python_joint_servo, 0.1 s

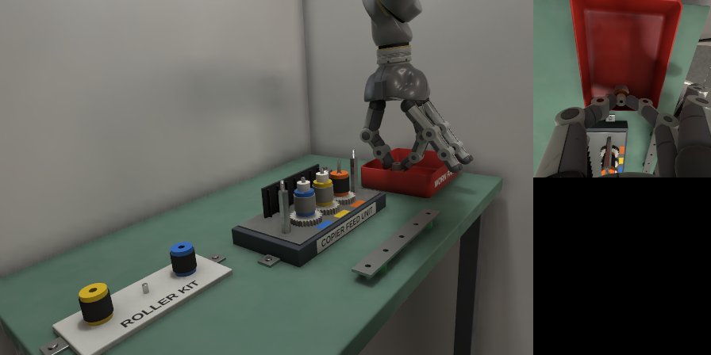R joints 2 55 -43 73 12 80 98, 645 -301 62, -5 -1 -100, -98 -21 5, 13, tips 0 -21 175, 30 111 168, 0 15 178, -30 112 167. Torso joints 686. Camera 180 319 276, 79 -54 -30, -58 -81 -9
arm.servo_j([0.038, 0.957, -0.750, 1.282, 0.217, 1.390, 1.714])
arm.gripper.move(0.013)
arm.move_thumb(0.000, -0.021, 0.175)
arm.move_index(0.030, 0.111, 0.168)
arm.move_middle(0.000, 0.015, 0.178)
arm.move_ring(-0.030, 0.112, 0.167)
torso.move(0.686)

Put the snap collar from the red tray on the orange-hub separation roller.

arm.servo_j([0.035, 0.941, -0.757, 1.276, 0.199, 1.415, 1.711])
arm.gripper.move(0.000)
arm.move_thumb(0.000, -0.011, 0.172)
arm.move_index(0.030, 0.109, 0.170)
arm.move_middle(0.000, -0.001, 0.171)
arm.move_ring(-0.030, 0.104, 0.172)
